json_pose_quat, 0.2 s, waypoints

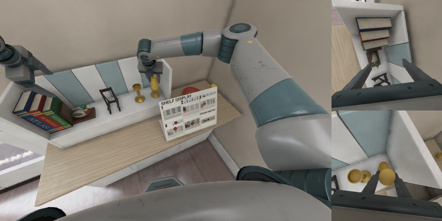R 734 -42 1066, 40 -12 -91, -28 -96 0, 49. L 646 466 1178, 40 16 -90, 89 15 43, 112. Base. Camera 131 -10 1523, 60 -11 -79, -17 -99 0
{"right": {"position": [0.734, -0.042, 1.066], "rotation": [0.031, 0.968, -0.138, 0.209], "gripper": 0.049}, "left": {"position": [0.646, 0.466, 1.178], "rotation": [0.107, 0.622, 0.750, 0.196], "gripper": 0.112}, "base": [0.000, 0.000, 0.000]}

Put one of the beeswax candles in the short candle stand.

{"right": {"position": [0.779, -0.041, 1.042], "rotation": [0.028, 0.966, -0.136, 0.216], "gripper": 0.039}, "left": {"position": [0.646, 0.466, 1.179]}}
